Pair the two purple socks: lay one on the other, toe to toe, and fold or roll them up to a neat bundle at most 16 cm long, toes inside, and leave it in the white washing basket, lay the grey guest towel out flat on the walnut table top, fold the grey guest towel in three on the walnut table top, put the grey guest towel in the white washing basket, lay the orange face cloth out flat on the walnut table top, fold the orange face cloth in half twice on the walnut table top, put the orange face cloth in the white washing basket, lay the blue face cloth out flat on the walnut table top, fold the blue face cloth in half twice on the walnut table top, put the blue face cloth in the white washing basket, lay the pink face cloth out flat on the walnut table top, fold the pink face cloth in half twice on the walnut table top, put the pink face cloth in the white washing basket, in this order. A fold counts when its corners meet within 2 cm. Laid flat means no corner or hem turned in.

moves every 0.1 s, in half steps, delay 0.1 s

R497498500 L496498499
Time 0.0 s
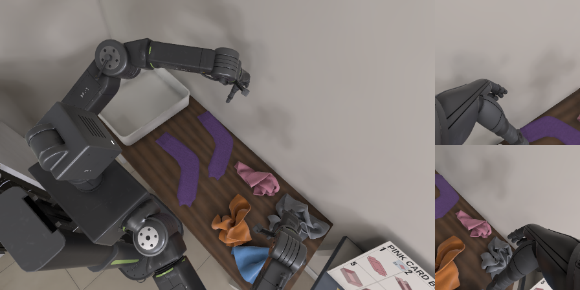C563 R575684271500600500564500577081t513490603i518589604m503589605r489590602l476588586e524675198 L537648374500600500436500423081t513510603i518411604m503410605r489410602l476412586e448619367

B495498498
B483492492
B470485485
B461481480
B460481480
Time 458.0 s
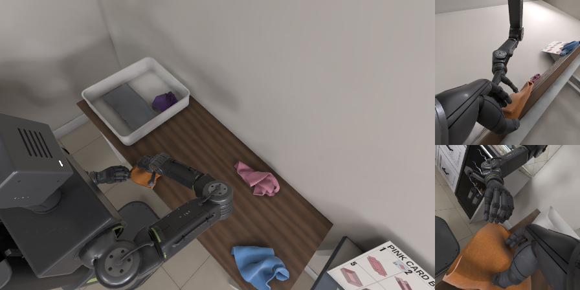C563 R452752336501600500411501546058t511503604i517574606m503573605r489570602l477570591e524674286 L430755327576562519440578485029t513481604i518440605m503439605r489438602l477436591e336698347

L513494502502500494500t500497500i500502500m500501500
L513496502502502494500t500498500i500502500m500502500r500502500l500504500
L515496504503502492500m500501500r500503500
L515496504503504490500t500494499i500504499m500502500r500507500l500507500
L512496504502504491500t500497500i500503500m500504500r500504500l500503500
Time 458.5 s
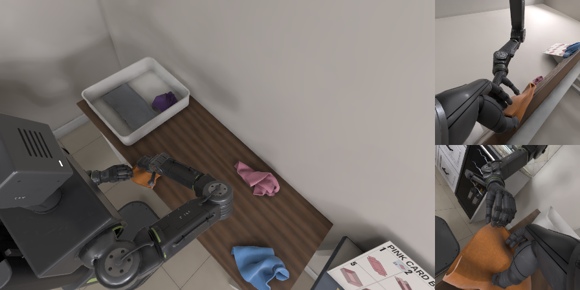C563 R452752336501600500411501546058t511503604i517574606m503573605r489570602l477570591e524674286 L433754328579558519443581487024t513479604i518443605m504441605r489442602l477440591e337700347

L512494504500504493500t500498500i500502500m500501500r500504500l500504500
L512492504502502494500t501493498i500504499m500502499r500503500l500503500
L510490503502502494500t501486496i500508498m500503499r500504500l500504500
L507490500
L504492501m500503500
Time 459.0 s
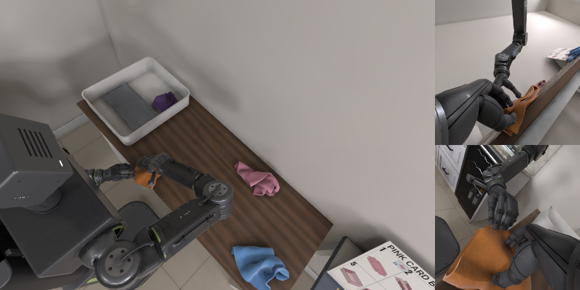C563 R452752336501600500411501546058t511503604i517574606m503573605r489570602l477570591e524674286 L436752329583553518448585489007t514467602i518450604m504445604r489449602l477447591e339701348

Lt500494498i500504499m500503500r500502500l500502500
Li500505499
Lt500494498m500503499r500502500l500502500
Li499506498r500502500
Li499505499m500502500r500503500l500502500
Lt500494498
Lt501493498i500506498m500502500
Lt501492498i500507498r500502499l500501500
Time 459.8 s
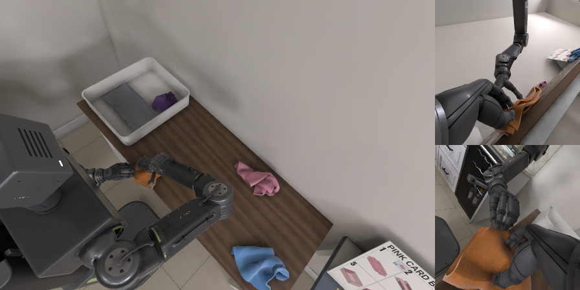C563 R452752336501600500411501546058t511503604i517574606m503573605r489570602l477570591e524674286 L436752329583553518448585489003t514466603i518451605m503450604r489452602l476452591e339701348

L500498497m500502499
Lt500491497l500501500
Li500508497m500503499r500503500l500502500
L501498498m500502500
Lt500492497
hold
Lt500491497
Lm500501500
hold
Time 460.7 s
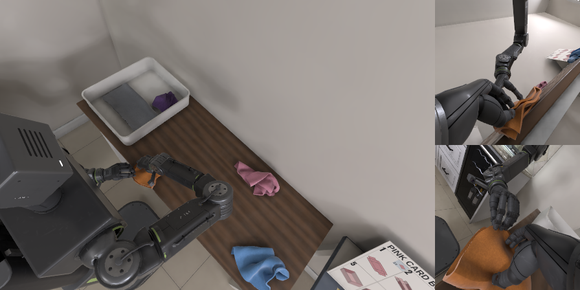C563 R452752336501600500411501546058t511503604i517574606m503573605r489570602l477570591e524674286 L436752329583553518448585489000t514465603i518452605m503452604r489456602l477455591e339701348

Li499509498r500501500l501501500
Li499509497m500502499
Lt501491496
Lt501490496i499509497r500501500l500501500
hold
Lm500502500
hold
R501498496
R501492496m500501501 Lt501489496r501501500
R505480496499500502500t501500501i501501500m500502501r500501500l500503500 L500498497i499509497m500502499
R511470496500502503500t501499500i501502499m500503500r500505500l500505500 L500496497l500501500
R518462496500504503500t501497500i500504499m500504500r500509500l501506500
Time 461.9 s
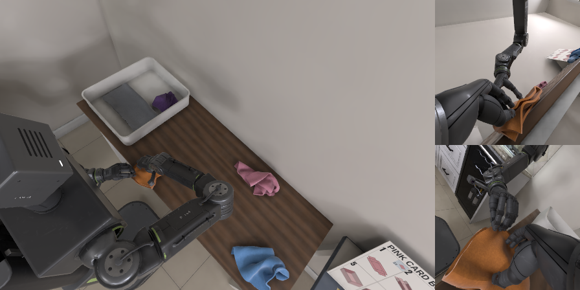C563 R452750336501600500411501546059t512503605i518575606m503574605r489570602l477572591e526672286 L436752329583553518448585489000t513465603i518452606m503453604r490457602l477455591e338701348

R525458497502506504500t501498500i500503500r500507500l500506499 L501494498i499510496
R534458495502510504500i500501500m500501500r500503500 L503486500500500503500
R545460494502514504500t500501500i500499500r500498500l500499500 L504478501499500504500
R557460491502520504500t500506500i500496500m500498500r500494500l500495501 L509470502500500507500
R565462487504524505500t500501500i500498500r500498500l500499500 L510464503498500509500
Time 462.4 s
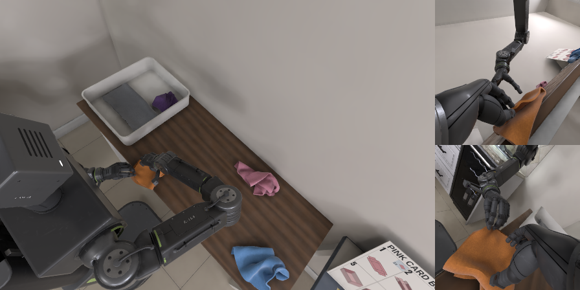C563 R459741335498600501415498552063t513502605i518577605m503577605r489576602l477577591e532666278 L437749330582555518447584489000t514465603i519452606m503453604r490458602l477456591e337698350

R572462484504528505500t500502500i500498500r500496500l500498501 L515460504497500510500
R574464481504530505500t500507500i500495500m500497500r500501500l500501500e535476421 L515460504497500510500
R574464481505530504500t500501500i500499500m500499500e530476420 L516464505497500510500
R571464479505528504500t500506500i500496500m500497500r500501500l501500500e525478421 L517468508500500510500
R570464478505528504500t500498500i500501500m500499500r500499500l500499500e522478418 L518470509500502510500
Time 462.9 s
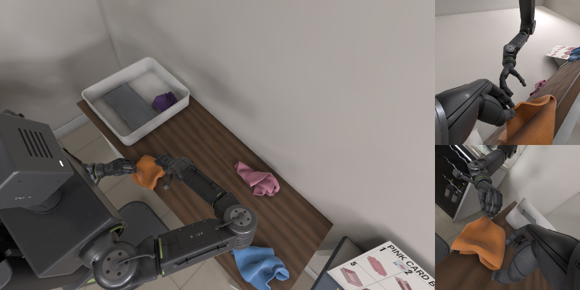C563 R477732332495600506430492571053t513508605i518572605m503574605r489574602l477576591e539662260 L441740331576562517439578487000t514465603i519452606m503453604r490458602l477456591e336694352

R571464476505530504500t500499500i500499500m500498500r500498500 L520472513498502509500
R571464473504532505500i500501500l500499500 L522474514497502510500
R573464470504532505500t500501500i500499500m500498500r500498500l500499500 L526476515497502510500
R573466470503532502500t500504500i500498500m500499500 L526476515499504512500
R569468469504530501500t500501500i500499500m500499500l500499500 L526478515500504510500
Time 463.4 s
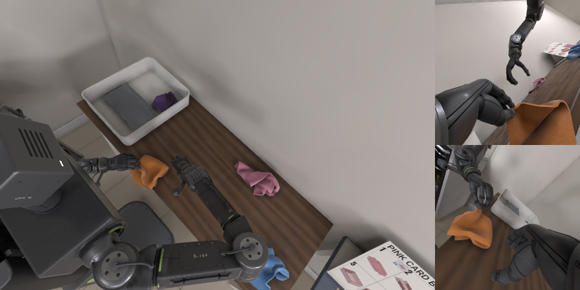C563 R492725327493599510447488584051t513508605i518571605m504572605r490572602l477574592e542658241 L445736334572568514433573487000t514465603i519453606m503453604r490458602l477456591e336692355

R554474475503524500500t500503500i500498500m500498500 L520482510500504507500
R537482481502516501500t500499500i500501500m500499500 L514488508499502504500
R520490490i500501500 L508492503
R506496495500504500500i500501500
hold
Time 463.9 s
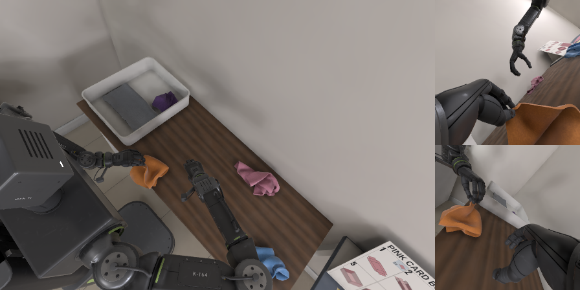C563 R501720323494599513459486590049t513509605i518571605m504570605r490571602l477573592e541657231 L449733337569572512430570488000t514465603i519453606m503453604r490458602l477456591e338692357

L498500499
hold
R500500497 L500500500499500502500
R505498496499502504500 L508500506499500504500
R513496492497506508500r500499500l500499500 L518498516501502506500
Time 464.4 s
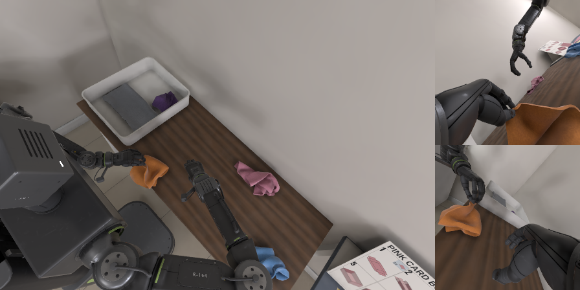C563 R502720322494599513460486591050t513508605i518571605m504570605r490571602l477573592e541657231 L449733337568572512429569487000t514465603i519453606m503453604r490458602l477456591e338692357

R525492487493510512500t500505500i500497500m500498500 L535494529500504510500
R534490481488514519500t500501500i500498500m500499500r500498500l500499500 L551490541498506513500
R540488477488516523500t500504500i500497500m500498500r500499500 L564484548496508515500
R541486479489516527500t500499500i500499500m500499500r500499500l500499500 L565478549498510516500
R539486482491516528500 L563472550498512516500
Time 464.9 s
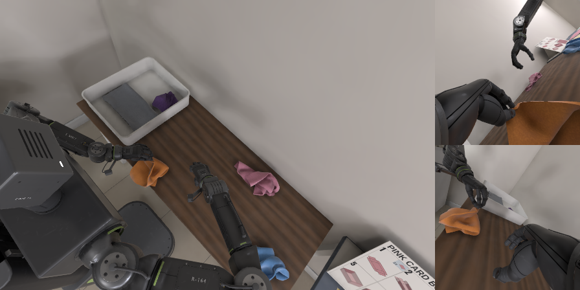C563 R508718319482598507470488595044t513511605i517568605m504569605r490570602l477571592e540656225 L459731345562578509423563489000t514465603i519453606m503453604r490458602l477456591e347694365

R534488485491518528500r500499500 L557470548499512514500
R531490489491518528500 L553466545499512514500
R527492491491516528500t500500499r500499500 L550460543499512514500
R525492494493516530500 L547448541498514516500
R524494495494516528500t500501500l500499500e500502497 L545440539498514516500
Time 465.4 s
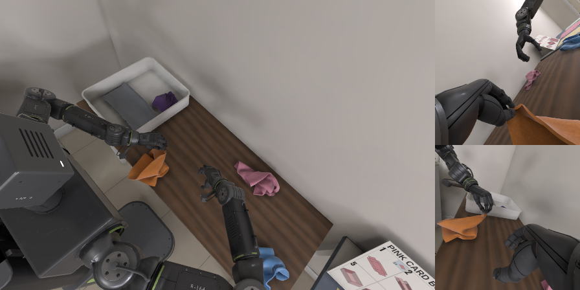C563 R515716316462592504485490598045t513510604i517568605m504568605r490569602l477571592e539658221 L472725355553585503415553497000t514465603i519453606m503454604r490458602l477456591e360686379

R522494497494516528500e500504500 L541430539499516514500
R521494498495514529500 L539424537500516513500
R520494500497514530500 L536418535502518511500
R517496500497514530500 L534418531501518508500e547410531
R515496504497514530500 L534418528500518507500
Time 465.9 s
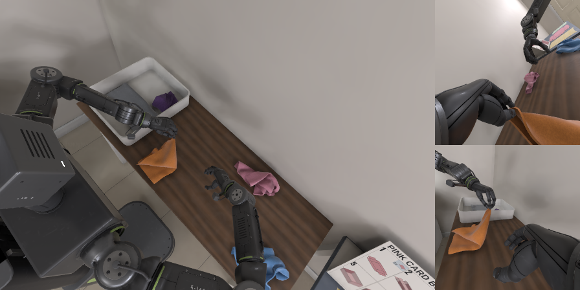C563 R519715316442581506499492600045t513511605i517568605m504568605r490569602l477570592e539660220 L481710364544590497410544508000t514465603i519453606m503454604r490458602l477456591e370668389

R514496505498514529500 L531420526499518504500
R514494508500514530500 L528420526500518503500
R513494510501514531500 L526420525502520501500
R514494511501514531500e498530506 L525418524502520501500
R513496510501512531500e497538508 L524418521500522500500
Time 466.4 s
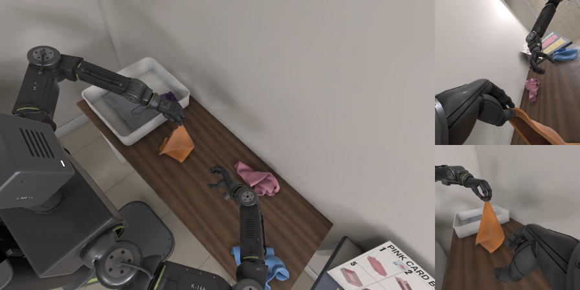C563 R523713319424564513512494599045t513511605i517568605m504568605r490569602l477570592e539664222 L488690370540591491411541523000t514465603i519453605m503454604r490458602l477456591e377653391

R513496510501512531500e495540506 L524416518499522502500
R512496511503512532500e494540505 L522416517500524500500
R510496513503512532500e494538508 L521416516500526500500
R510498513503512532500e493542510 L518416513498526499500
R509498514506512532500e490546510 L515416514498526496500
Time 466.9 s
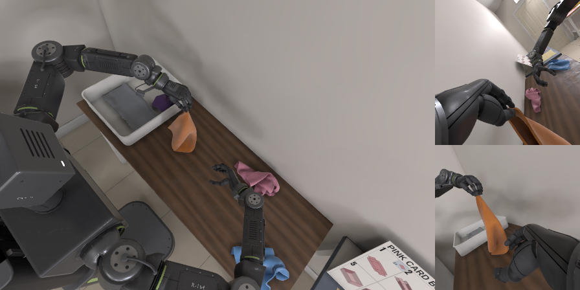C563 R525712321413545520521497598045t513511605i517568605m504568605r490569602l477570592e537672223 L493674374537592484416540537000t514465603i519453605m503454604r490458602l477456591e385650392

R506498515506512532500e488546509 L515416514498528496500
R504498515506510532500e489544512 L513418512498528496500
R502500517505510529500e488542513 L513422510498528496500
R500500513505508524500e489536512 L510438507498522496500
R498500509502506517500e491528508 L505456504498516496500
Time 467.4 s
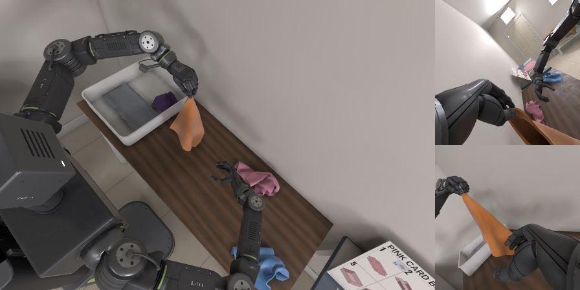C563 R527711326407521529530499595045t513511605i517568605m504568605r490569602l477570592e535681225 L497655377535590474428543554000t514465603i519453606m503454604r490458602l477456591e396647392

L500478500498508499500
hold
L498496499
hold
hold
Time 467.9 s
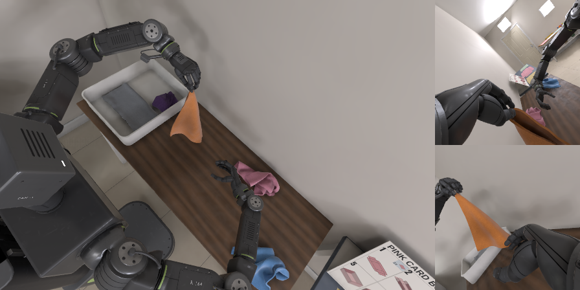C563 R527711326406517531531500595045t513511605i517568605m504568605r490569602l477570592e534683225 L497652377534590472430544556000t514465603i519453606m503454604r490458602l477456591e398646391

hold
hold
R497498500 L496500499
R496498499 L494500501
hold
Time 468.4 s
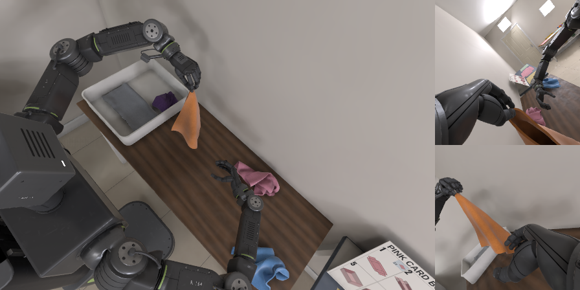C563 R527711326406517531531500595045t513511605i517568605m504568605r490569602l477570592e534683225 L497652377534590472430544556000t514465603i519453606m503454604r490458602l477456591e398646391

hold
hold
hold
hold
hold
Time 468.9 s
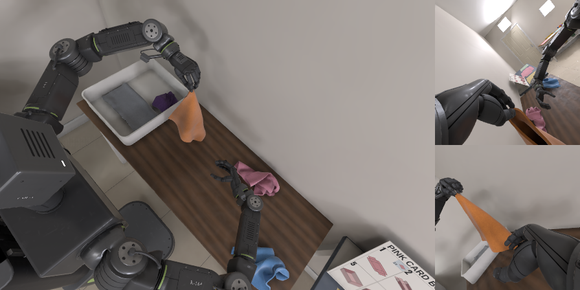C563 R526711326406517531531500595045t513511605i517568605m504568605r490569602l477570592e534683225 L497652378534590472430544556000t514465603i519453606m503454604r490458602l477456591e398646391

hold
hold
hold
hold
hold
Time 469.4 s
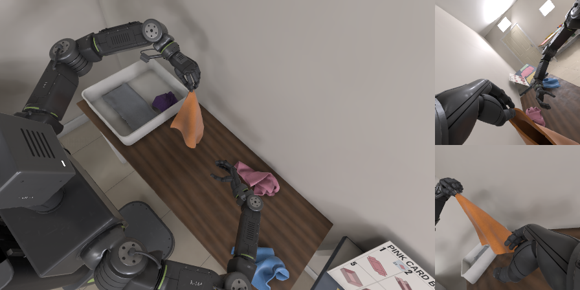C563 R527711326406517531531500595045t513511605i517568605m504568605r490569602l477570592e534683225 L497652378534590472430544556000t514465603i519453606m503454604r490458602l477456591e398646391

hold
hold
hold
hold
hold
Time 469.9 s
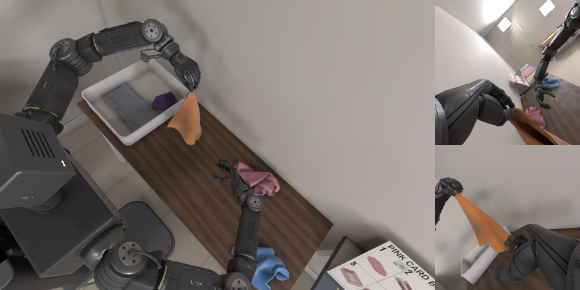C563 R526711326406517531531500595045t513511605i517568605m504568605r490569602l477570592e534683225 L497652378534590472430544556000t514465603i519453606m503454604r490458602l477456591e398646391

hold
hold
hold
hold
hold
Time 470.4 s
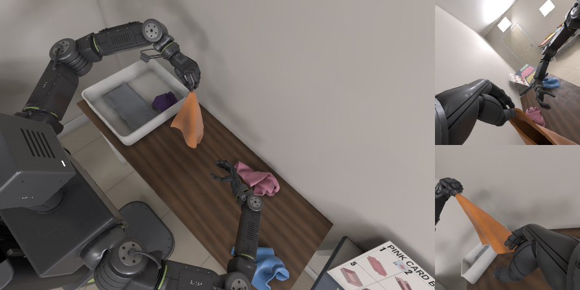C563 R527711326406517531531500595045t513511605i517568605m504568605r490569602l477570592e534683225 L497652378534590472430544556000t514465603i519453606m503454604r490458602l477456591e398646391

hold
hold
hold
hold
hold
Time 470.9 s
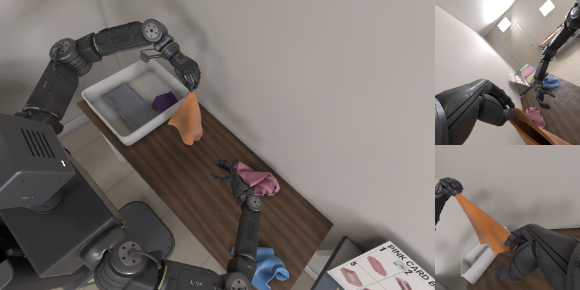C563 R526711326406517531531500595045t513511605i517568605m504568605r490569602l477570592e534683225 L497652378534590472430544556000t514465603i519453606m503454604r490458602l477456591e398646391

hold
hold
hold
hold
hold
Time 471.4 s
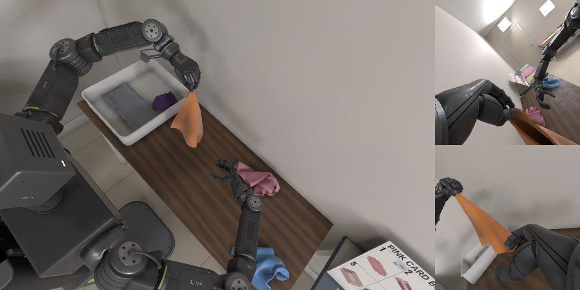C563 R527711326406517531531500595045t513511605i517568605m504568605r490569602l477570592e534683225 L497652378534590472430544556000t514465603i519453606m503454604r490458602l477456591e398646391

hold
hold
hold
hold
hold
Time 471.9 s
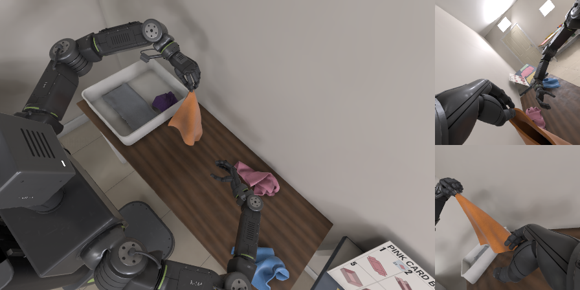C563 R526711326406517531531500595045t513511605i517568605m504568605r490569602l477570592e534683225 L497652378534590472430544556000t514465603i519453606m503454604r490458602l477456591e398646391

hold
hold
hold
hold
hold
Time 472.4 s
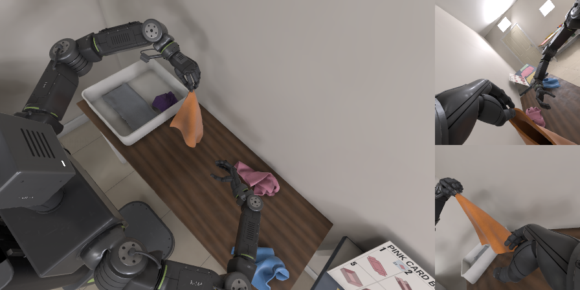C563 R526711326406517531531500595045t513511605i517568605m504568605r490569602l477570592e534683225 L497652378534590472430544556000t514465603i519453606m503454604r490458602l477456591e398646391

hold
hold
hold
hold
hold
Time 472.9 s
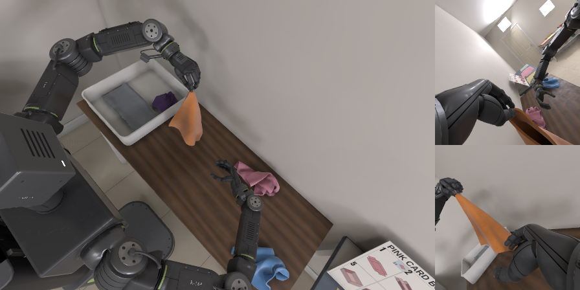C563 R526711326406517531531500595045t513511605i517568605m504568605r490569602l477570592e534683225 L497652378534590472430544556000t514465603i519453606m503454604r490458602l477456591e398646391

hold
hold
hold
hold
hold
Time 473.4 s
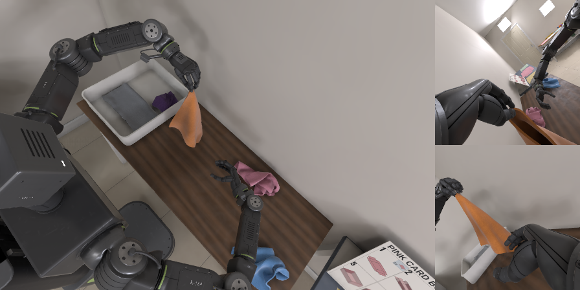C563 R526711326406517531531500595045t513511605i517568605m504568605r490569602l477570592e534683225 L497652378534590472430544556000t514465603i519453606m503454604r490458602l477456591e398646391

hold
hold
hold
hold
hold
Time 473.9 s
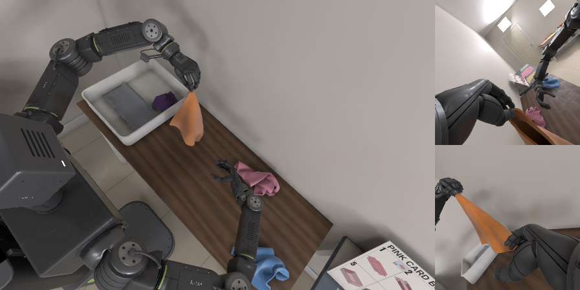C563 R526711326406517531531500595045t513511605i517568605m504568605r490569602l477570592e534683225 L497652378534590472430544556000t514465603i519453606m503454604r490458602l477456591e398646391

hold
hold
hold
hold
hold
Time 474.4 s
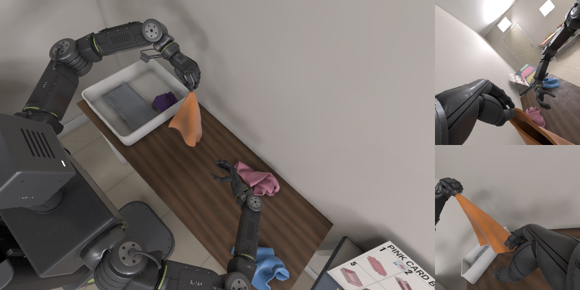C563 R527711326406517531531500595045t513511605i517568605m504568605r490569602l477570592e534683225 L497652378534590472430544556000t514465603i519453606m503454604r490458602l477456591e398646391

hold
hold
hold
hold
hold
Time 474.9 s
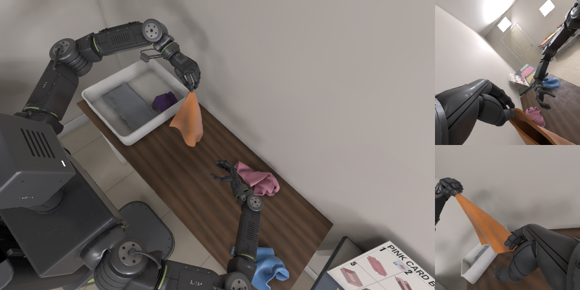C563 R526711326406517531531500595045t513511605i517568605m504568605r490569602l477570592e534683225 L497652378534590472430544556000t514465603i519453606m503454604r490458602l477456591e398646391

hold
hold
hold
hold
hold
hold
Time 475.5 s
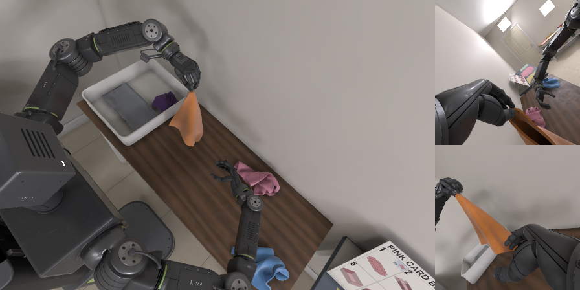C563 R526711326406517531531500595045t513511605i517568605m504568605r490569602l477570592e534683225 L497652378534590472430544556000t514465603i519453606m503454604r490458602l477456591e398646391

hold
hold
hold
hold
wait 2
L496500499502496501500
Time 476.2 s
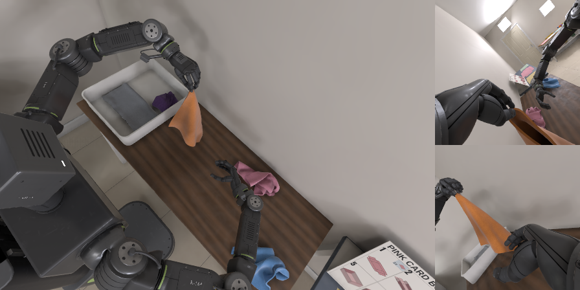C563 R526711326406517531531500595045t513511605i517568605m504568605r490569602l477570592e534683225 L497652378534590472430544556000t514465603i519453606m503454604r490458602l477456591e398646391

R496498499500502500500 L494500501502492501500
R494498498500504500500e494512495 L492500501503484502500
R494498495500506500500e492514491 L490498503504478505500
R492498494500506500500e491514488 L486498505505472506500
R492498494500506500500e491510488 L486498505505470506500
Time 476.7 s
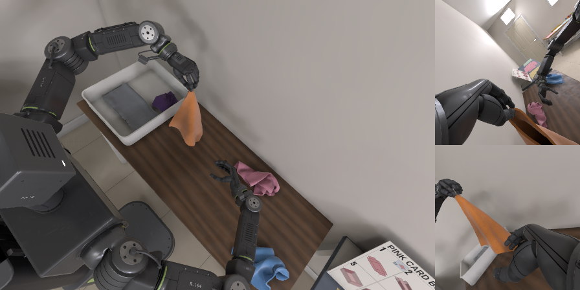C563 R526711326407517534534500594045t513511605i517568605m504568605r490569602l477570592e533685223 L495653379534592480421540546000t514465603i519453606m503454604r490458602l477456591e394644392

R492500494500508500500 L488498506505468506500
R492500497502508501500 L488498506502468507500
R492500497502508501500 L488500506502468507500
R491498498500506500500e493510490 L489500504504468508500
R490498497500506500500e491512488 L491498506504468508500
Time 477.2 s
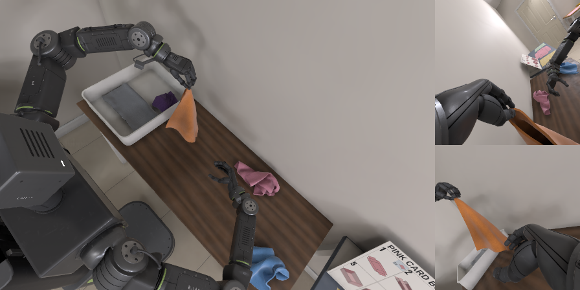C563 R524711326409517539539500592045t513511605i517568605m504568605r490569602l477570592e531686220 L493653381533594491410534526000t514465603i519453605m503454604r490458602l477456591e387639391

R491498496500506500500e490512487 L491498506501468508500
R491498496500508500500e490510490 L491498506501468508500
R492498497500508500500e490510490 L489500504501470508500
R491500498500506500500e492510491 L489500504501470508500
R491500498500506500500e493510492 L491498506501468508500
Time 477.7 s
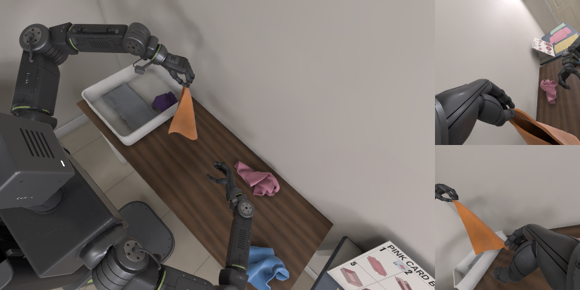C563 R523711325411517543544500590045t513511605i517568605m504568605r490569602l477570592e529688217 L492653382528596498404528506000t513465603i519453605m503454604r490458602l477456591e384633389

R491498498500506500500e493508492 L491498506501468508500
R491498498501508498500e492508491 L492498504501468508500
R491498498500508500500e490510493 L492500504500468507500
R490500500500508500500m500499500 L492498504500468507500
R490500500500506500500 L491500506498468509500
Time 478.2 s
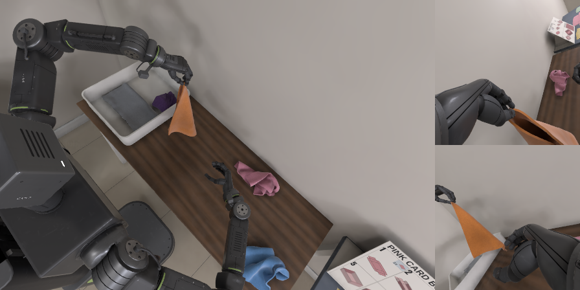C563 R521711325414517548549500587044t513511605i517568605m504568605r490569602l477570592e527690214 L490653384522597504404522481000t513465603i519453605m503453604r490458602l477456591e384628388

R492500501500506500500e491512496 L491498506498468509500
R492498501500506500500 L494500505498468509500
R490500500500506500500t500501500r500499500 L494498505498468509500e517474490
R489500502500506500500i500499500 L492498504497468508500e517474490
R489500502500506500500l500499500e491512496 L492498504497468508500e517476490
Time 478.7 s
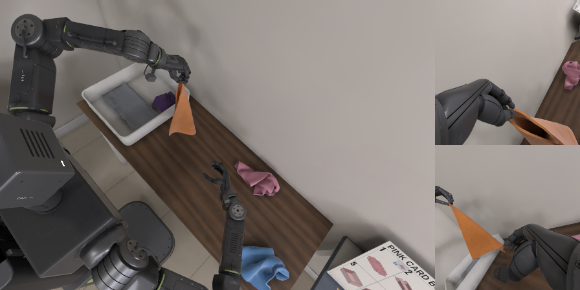C563 R520711326417517552553500585043t513512605i517568605m504568605r490568602l477570592e526691213 L488653386513599506412515456000t513465603i519453605m503453604r490458602l477456591e387623386

R489500502500506500500e488516496 L492500504497470508500e519480492
R489500502500508500500r500499500 L492500504497470508500
R489500502500508500500m500499500 L494500505497468508500
R488500503t500501500 L494498505497468508500e521472486
R489500504501506498500i500499500 L494498505495468506500e520464480
